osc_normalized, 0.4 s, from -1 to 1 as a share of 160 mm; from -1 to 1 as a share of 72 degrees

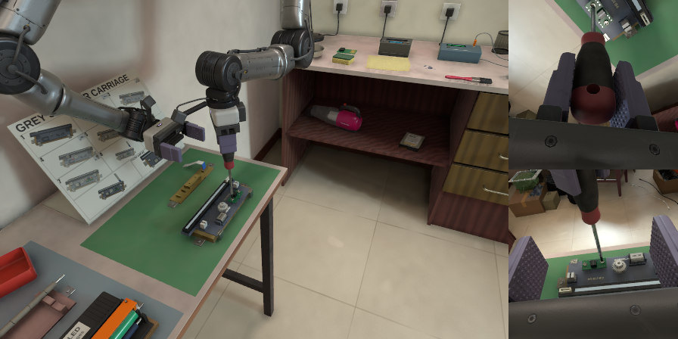R 165 -211 190, 85 51 -9, 51 -86 0, 94. L 251 -149 211, 0 -1 -100, -95 33 0, 32. Base. Camera 847 -447 621, -68 42 -60, 55 83 -4

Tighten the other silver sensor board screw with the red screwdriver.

[0.000, 0.000, 0.000, 0.000, 0.000, 0.000, -0.99, -0.002, 0.001, -0.025, 0.001, 0.002, -0.285, 1.00, 0.000, 0.000, 0.000]
